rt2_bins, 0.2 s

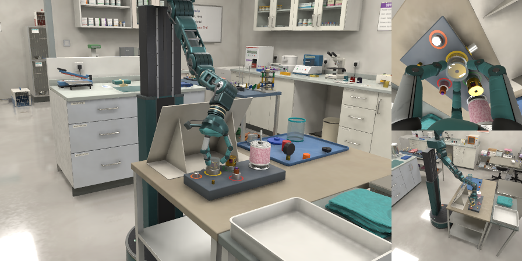R 605 -198 91, 0 1 -100, -34 94 1, 47, tips 0 -31 152, 27 16 153, -28 16 152. Base. Camera 1515 -916 508, -79 56 -26, 57 82 1

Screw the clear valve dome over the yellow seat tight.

0 128 128 128 128 128 195 166 128 126 128 130 129 128 126 130 128 128 128 128
